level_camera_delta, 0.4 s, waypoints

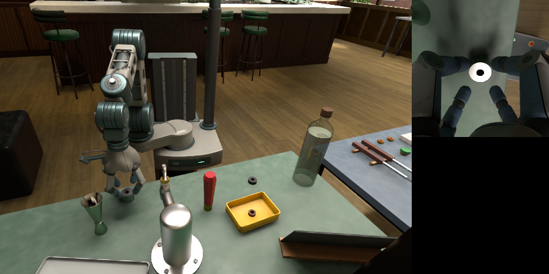R -234 580 580, 0 100 0, 39 0 92, 50, tips 0 -35 158, 35 0 157, 0 35 158, -35 0 158. Base. Camera 1556, 2 55 84, 100 -4 0

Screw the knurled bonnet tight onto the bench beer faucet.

R500527500500500500489t500505500i495500500m500494500r506500500 B500500500
